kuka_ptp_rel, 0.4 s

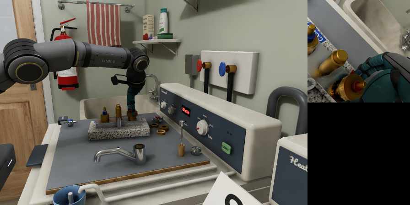R joints 9 56 40 49 -6 71 -70, 588 156 94, -1 -14 -99, 11 98 -14, 47, tips 13 10 105, 20 69 105, 6 69 106. Torso joints 578. Base. Camera 414 -615 335, 31 92 -25, 95 -32 0

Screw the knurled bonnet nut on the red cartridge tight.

PTP_REL {A1 0.30, A2 -0.57, A3 -0.20, A4 1.09, A5 0.14, A6 -1.10, A7 1.01}
GRIP(36.4)
SET_thumb({thumb_x 0.1, thumb_y 5.0, thumb_z 0.0})
SET_index({index_x 0.0, index_y -5.3, index_z 0.6})
SET_middle({middle_x 0.0, middle_y -6.1, middle_z 0.0})
